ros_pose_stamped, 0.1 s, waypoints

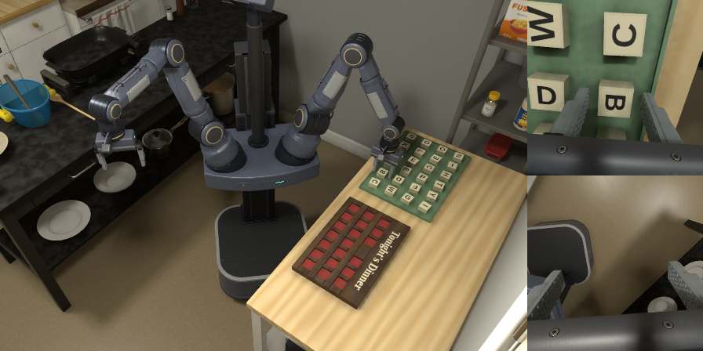R 311 -465 299, 0 0 -100, 0 -100 0, 110. L 210 461 31, 0 0 -100, -68 -74 0, 54. Base. Camera 1422 -132 1338, -69 7 -72, 12 99 -2
right_pose: {position: {x: 0.3113, y: -0.4647, z: 0.2988}, orientation: {x: -1.000, y: 0.000, z: 0.001, w: 0.001}}
right_gripper: {position: 0.1100}
left_pose: {position: {x: 0.2101, y: 0.4613, z: 0.0307}, orientation: {x: 0.932, y: -0.362, z: 0.001, w: 0.000}}
left_gripper: {position: 0.0543}
base: {forward: 0.0000, left: 0.0000, turn_left: 0.000}

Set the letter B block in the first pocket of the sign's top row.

right_pose: {position: {x: 0.3114, y: -0.4650, z: 0.2987}, orientation: {x: -1.000, y: 0.000, z: 0.000, w: 0.001}}
left_pose: {position: {x: 0.2104, y: 0.4616, z: 0.0312}, orientation: {x: 0.932, y: -0.363, z: 0.001, w: 0.001}}
left_gripper: {position: 0.0243}
base: {forward: 0.0000, left: 0.0000, turn_left: -0.001}
